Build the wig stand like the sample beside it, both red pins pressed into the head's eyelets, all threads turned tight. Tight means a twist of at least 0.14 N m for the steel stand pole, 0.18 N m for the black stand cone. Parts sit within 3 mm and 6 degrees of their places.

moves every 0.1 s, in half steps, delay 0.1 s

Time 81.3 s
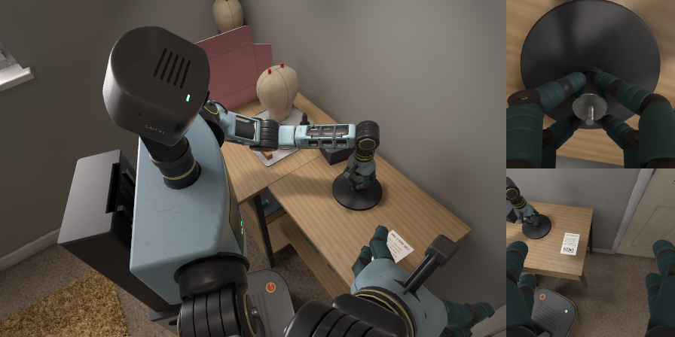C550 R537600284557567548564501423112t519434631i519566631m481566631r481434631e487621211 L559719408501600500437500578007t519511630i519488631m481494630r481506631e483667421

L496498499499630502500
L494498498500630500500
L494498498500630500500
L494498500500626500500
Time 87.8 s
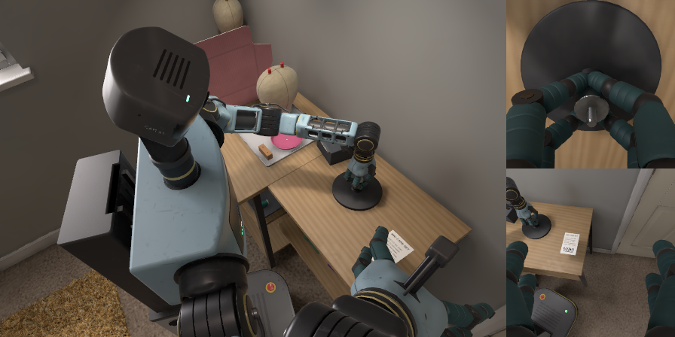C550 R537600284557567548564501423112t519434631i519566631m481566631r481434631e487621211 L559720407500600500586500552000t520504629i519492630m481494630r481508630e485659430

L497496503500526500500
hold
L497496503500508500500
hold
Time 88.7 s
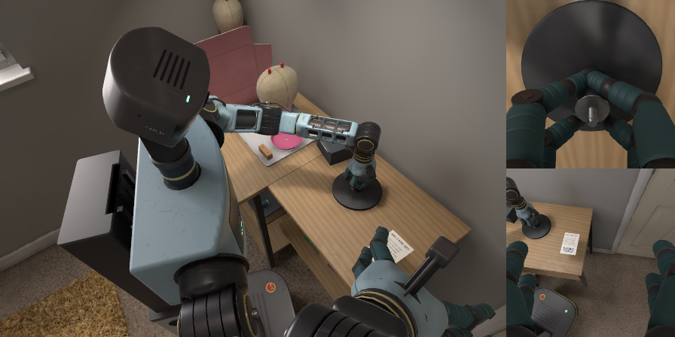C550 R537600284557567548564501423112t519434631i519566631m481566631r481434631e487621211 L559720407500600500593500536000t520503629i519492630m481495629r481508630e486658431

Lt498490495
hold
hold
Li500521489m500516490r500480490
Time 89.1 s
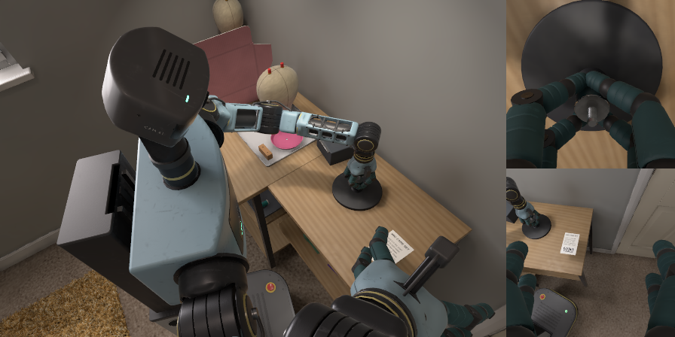C550 R537600284557567548564501423112t519434631i519566631m481566631r481434631e487621211 L559720407500600501598500518000t520502629i519491630m481497629r481508630e486657431

Lt499491495i500519490m500515491r500482491
Lt499504502i500507498m500502499r500494499
Lt499530507i500471506m500466507r500529506
Lt499568500i500440499m500436501r500564498
Lt498579487i500421485m500420488r500580484
L498500501t498558481i500439479r500556483
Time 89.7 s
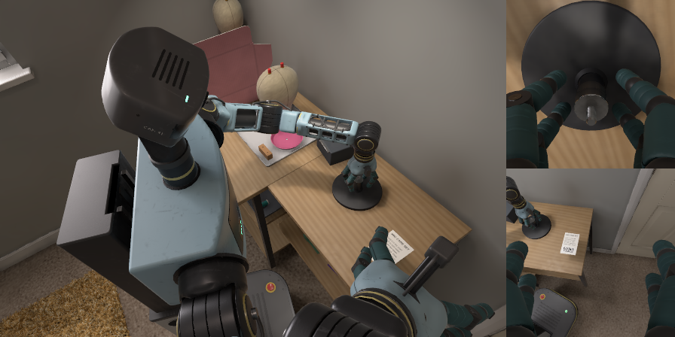C550 R537600284557567548564501423112t519434631i519566631m481566631r481434631e487621211 L559719408500600501598500518075t520548636i519456636m481458636r481545636e486657431

Lt499530483i500468484m500467484r500531483
Lt500514489i500484487m500481486r500516488
Lt500507494r500510492
L498496501t500497502i500502500m500500499r500496502
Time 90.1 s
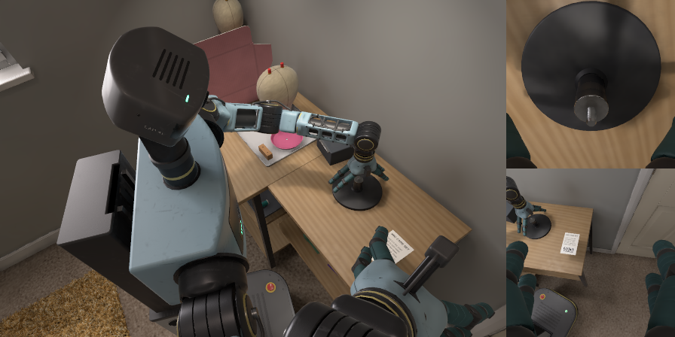C550 R537600284557567548564501423112t519434631i519566631m481566631r481434631e487621211 L559719408500600500598500518112t519592615i519409616m481410617r481591616e486657431

L498482501t500488508i500511507m500510506r500489507
L498464501501500498500i500512507m500511506
L491440508502500492500t500491505i500505503m500509505r500492504
L482422520507492485500t500498501i500504502m500503501r500498501
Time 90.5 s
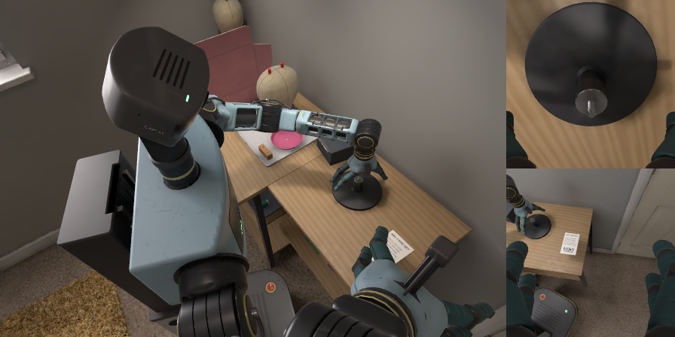C550 R537600284557567548564501423112t519434631i519566631m481566631r481434631e487621211 L559716408500600501598499517112t519582621i519417621m481417621r481583621e486657432

L463418541508468480500t500498501i500503502m500502501r500498501
L444424562507436475500
L426440578501408475500i500502501
L417452588495390475500
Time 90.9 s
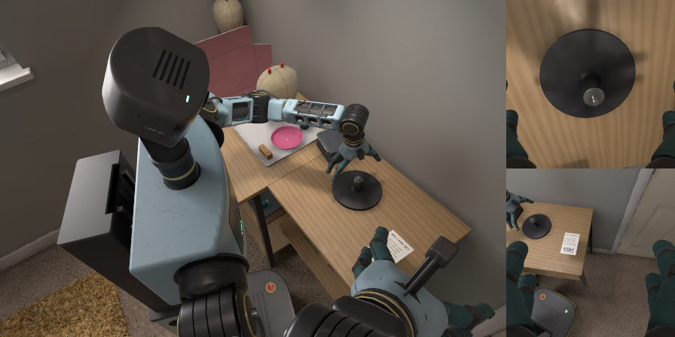C550 R537600284557567548564501423112t519434631i519566631m481566631r481434631e487621211 L553703415512599507591486538112t519580623i519420623m481420622r481580622e478654441

L410464590487384479500
L408472591485382481500
L407482593482384484500
L405490595479386487500
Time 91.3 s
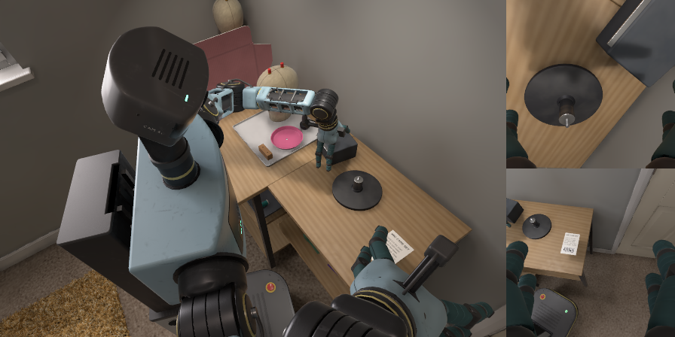C550 R537600284557567548564501423112t519434631i519566631m481566631r481434631e487621211 L538696430520597511545481587112t519580623i519421623m481420622r481580623e459649452

L405500595476388489500
L405506595475388493500
L412514592476390495500
L416520592475388499500
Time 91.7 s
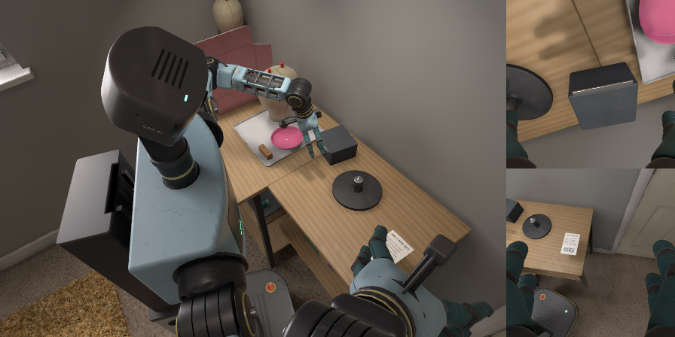C550 R537600284557567548564501423112t519434631i519566631m481566631r481434631e487621211 L522697446519598510479494598112t519580623i519421623m481420622r481580623e441630460

L422530593477386501500
L427540597475384505500
L437552598477384508500
L447562593480390511500
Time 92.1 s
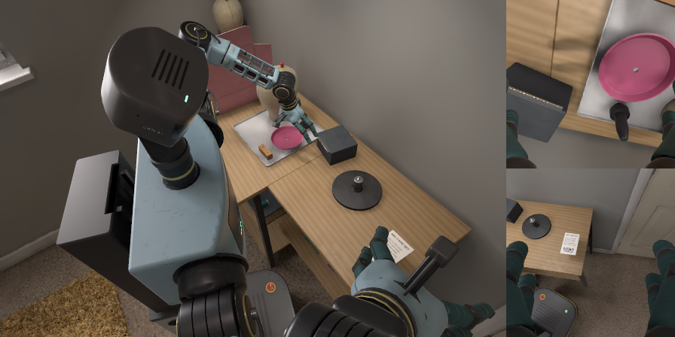C550 R537600284557567548564501423112t519434631i519566631m481566631r481434631e487620211 L509703462512599506423505563112t519580623i519421623m481420622r481580623e439605460

L461568582486408512500
L474568567490432514500
L485558550493458510500
L492544533496480507500
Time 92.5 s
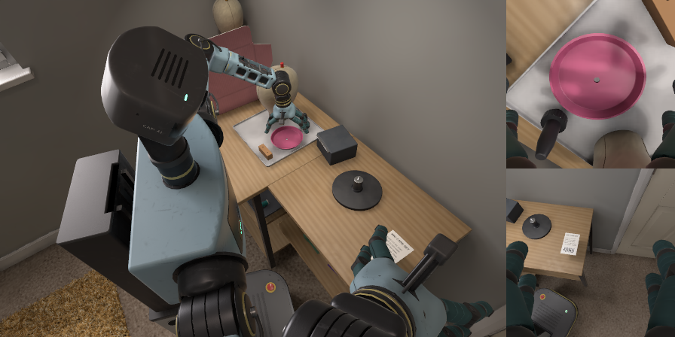C550 R537600284557567548564501423112t519434631i519566631m481566631r481434631e487621211 L502714476503600501401503515112t519580623i519421623m481420622r481580623e439614461

L495526517499494504500
hold
hold
hold
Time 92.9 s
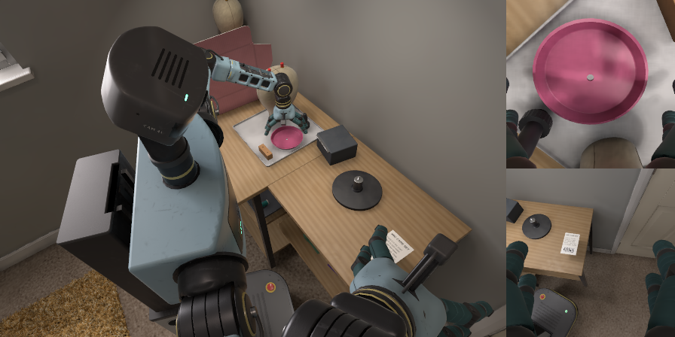C550 R537600284557567548564501423112t519434631i519566631m481566631r481434631e487620211 L502719479501600499400501510112t519580623i519421623m481420622r481580623e438624461

hold
L498498499500500500500
L499504498
L499514498
L499528496501500502500
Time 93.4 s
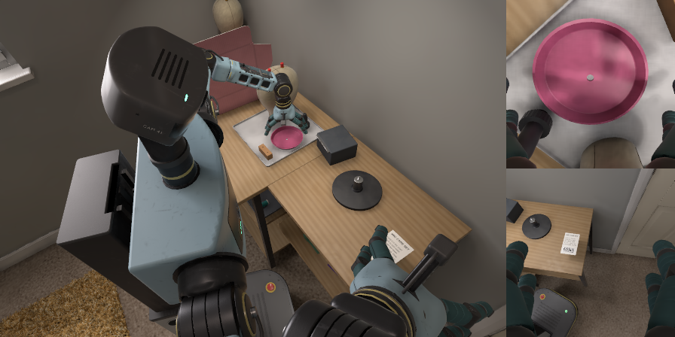C550 R537600284557567548564501423112t519434631i519566631m481566631r481434631e487620211 L502719479501600499400501510112t519580623i519421623m481420622r481580623e438624461

L499540496
L499546498
L499540498
L498528499
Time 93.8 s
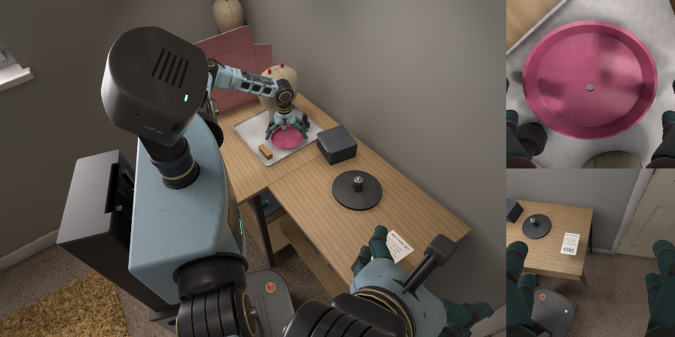C550 R537600284557567548564501423112t519434631i519566631m481566631r481434631e487620211 L502726478499600500400499510112t519580623i519421623m481420622r481580623e439631460

L498514499
hold
hold
hold
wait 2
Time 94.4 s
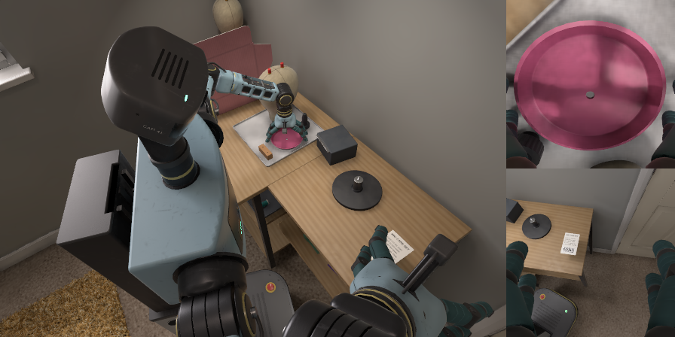C550 R537600284557567548564501423112t519434631i519566631m481566631r481434631e487620211 L502729478499600500400499510112t519580623i519421623m481420622r481580623e439634459

L499498498
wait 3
Lt500487508i500511507m500512508r500487508
hold
Lt500487506i500511507m500513507r500487507
Lt500497501i500501500m500504501r500498500
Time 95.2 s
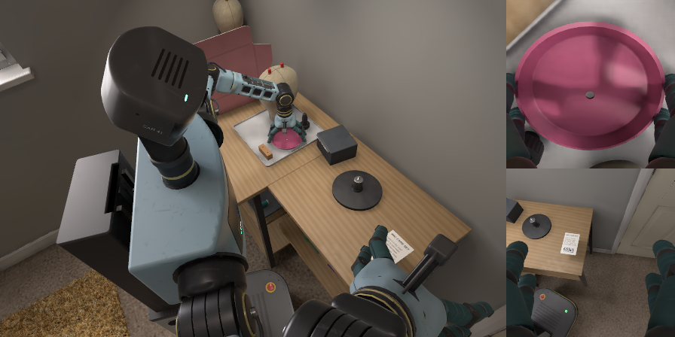C550 R537600284557567548564501423112t519434631i519566631m481566631r481434631e487620211 L502728478499600500400499510112t519572628i519427627m481426627r481572628e439634459

Lt500495502i500506502m500509503r500494502
Lt500492503i500511504m500514505r500490504
L500490500
L500474500i500509504m500512505
L501454496502490494500
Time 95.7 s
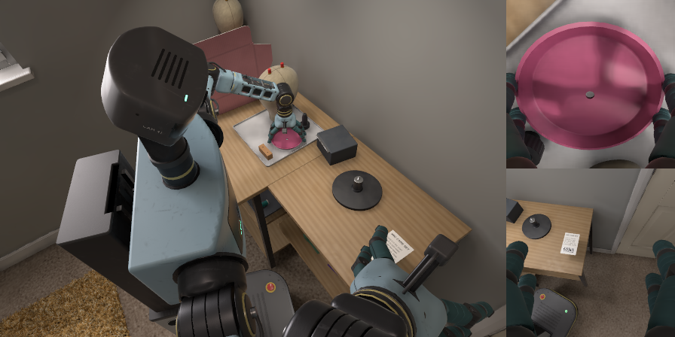C550 R537600284557567548564501423112t519434631i519566631m481566631r481434631e487620211 L502728478499600500400500510112t519571628i519428627m481427627r481572628e439634459

L505438491507472485500
L512426481509454478500
L522420467510444474500
L531418451506440473500
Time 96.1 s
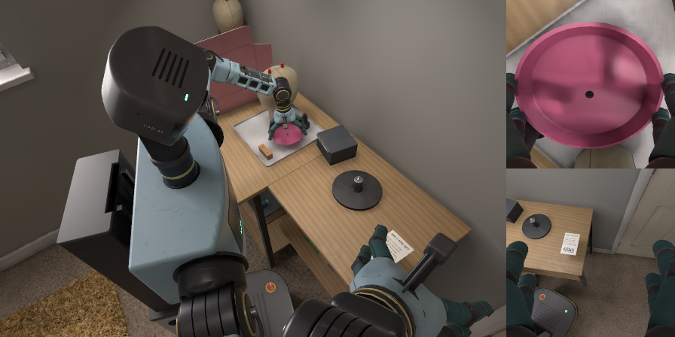C550 R537600284557567548564501423112t519434631i519566631m481566631r481434631e487620211 L503719478506600504400506497112t519571628i519427627m481426627r481571628e438621461

L539422439502440473500
L547428428500440473500
L551436421497440476500
L558446413494440477500
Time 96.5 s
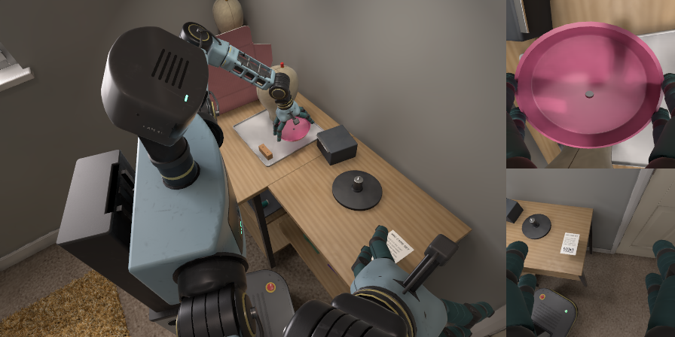C550 R537600284557567548564501423112t519434631i519566631m481566631r481434631e487620211 L510706468519598512410522463112t519571628i519427627m481426627r481571628e440605460

L564458406489440480500t499493503i500510504m500513506r500492503
L569472404486440483500
L572482405485438487500
L574492405481438492500
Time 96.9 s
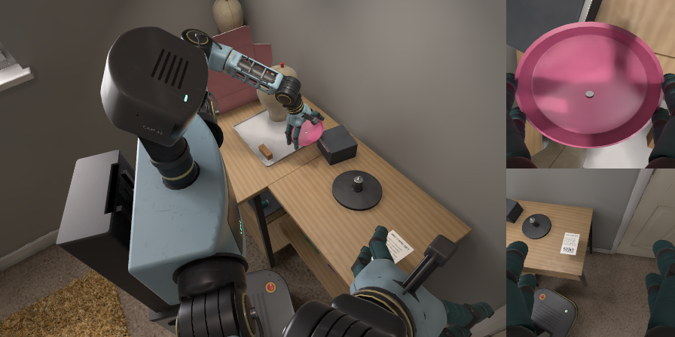C550 R537600284557567548564501423112t519434631i519566631m481566631r481434631e487620211 L521698453525596515431529433112t519571628i519427627m481426627r481571628e439614461

L579498405480438496500
L584506402479440502500
L586510401479440506500
L588514401478442510500
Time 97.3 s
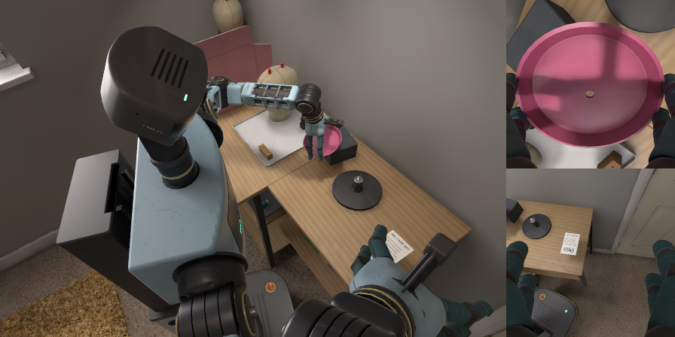C550 R537600284557567548564501423112t519434631i519566631m481566631r481434631e487620211 L534698438522597513461521410112t519571628i519428627m481427627r481571628e449649453

L586518401479442515500
L582520401480444517500
L575524403482448518500
L563524415485456516500
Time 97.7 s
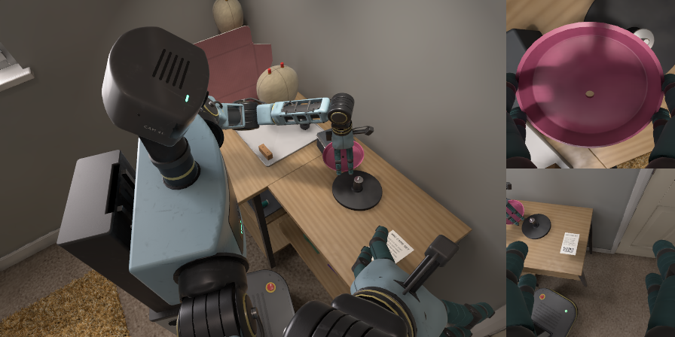C550 R537600284557567548564501423112t519434631i519566631m481566631r481434631e487620211 L549701421510599507494507400112t519571628i519428627m481427627r481571628e471662438

L545522434490468514500
L527516458493482508500
L511510478497492503500
hold
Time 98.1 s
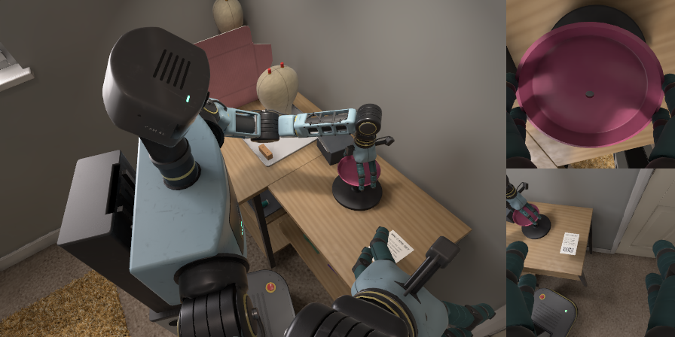C550 R537601284557567548564501423112t519434631i519566631m481566631r481434631e487620211 L558705408500600501516501401112t519571628i519428627m481427627r481571628e485663426

hold
hold
hold
hold
hold
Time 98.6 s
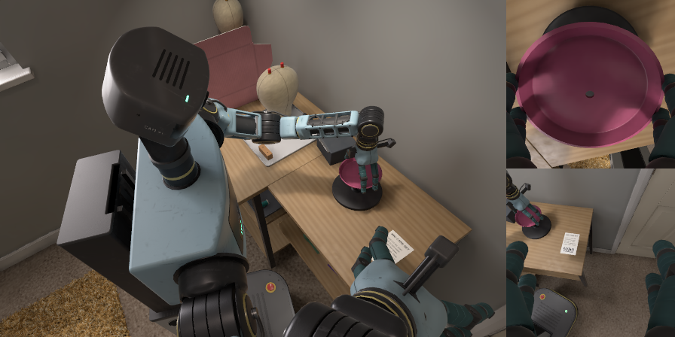C550 R537600284557567548564501423112t519434631i519566631m481566631r481434631e487621211 L559705407500600500517500401112t519571628i519428627m481427627r481571628e485663425

L497498503
hold
Lt499491504i500508504r500493503
L498500501
hold
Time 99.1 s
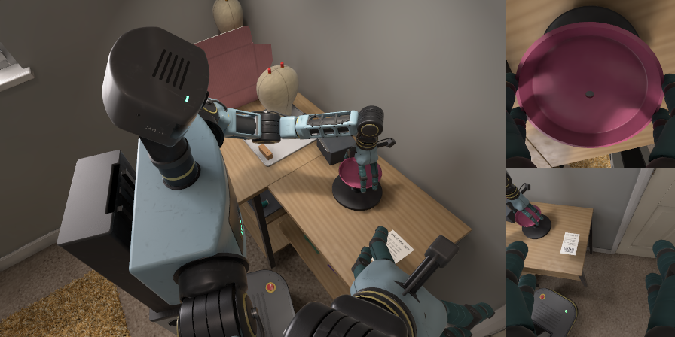C550 R537600284557567548564501423112t519434631i519566631m481566631r481434631e487621211 L559705408500600500516500401112t519571628i519428628m481427627r481571628e485663425

hold
hold
L500504500
L500508500
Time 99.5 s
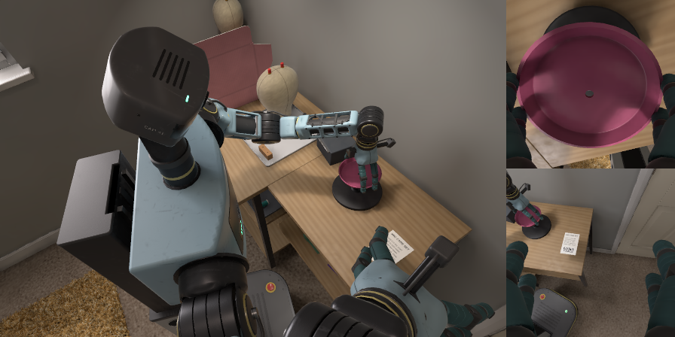C550 R537600284557567548564501423112t519434631i519566631m481566631r481434631e487621211 L559706408500600500517500401112t519571629i519428628m481427627r481571628e485663425

L500512500
L498512499
L498510499e499498504
L498508501
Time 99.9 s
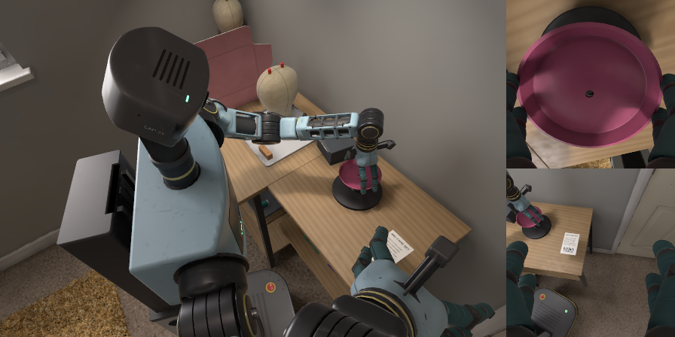C550 R537600284557567548564501423112t519434631i519566631m481566631r481434631e487621211 L559708407500600500517500401112t519571629i519428628m481427627r481571628e485664425

L498506501
L498506501
L498508501
L498508501
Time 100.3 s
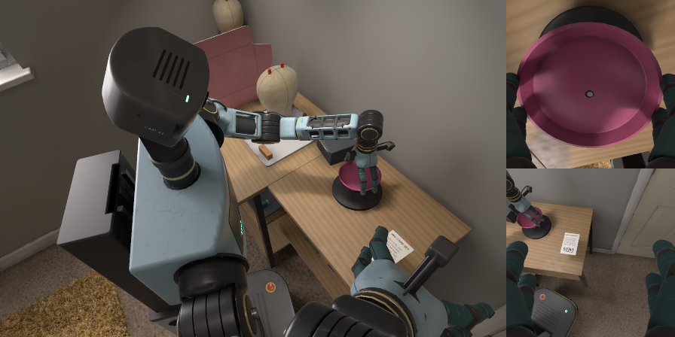C550 R537600284557567548564501423112t519434631i519566631m481566631r481434631e487621211 L559709407500600500516500401112t519571629i519428628m481427627r481571628e485663425

L498510501
L498510501
L498510501
L498510499
